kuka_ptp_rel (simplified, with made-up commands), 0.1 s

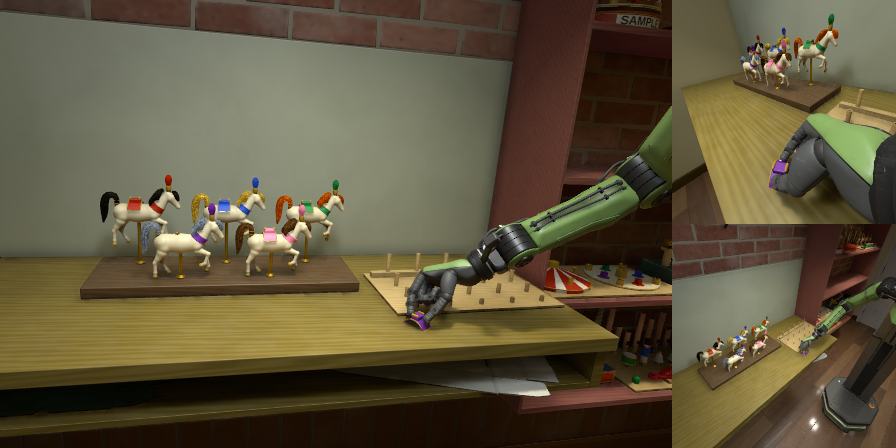R joints -25 41 90 -19 104, 403 -424 25, 52 36 -77, 55 -83 -1, 12, tips 15 28 124, 16 66 125, 7 45 63, -10 42 56. Torso joints 811. Base. Camera 750 386 412, -20 -95 -25, -98 19 7

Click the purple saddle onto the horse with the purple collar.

GRIP(19.1)
SET_index({index_x -1.1, index_y 0.3, index_z 0.0})
SET_middle({middle_x 0.0, middle_y 0.7, middle_z 1.0})
SET_ring({ring_x 0.0, ring_y -0.6, ring_z 1.9})
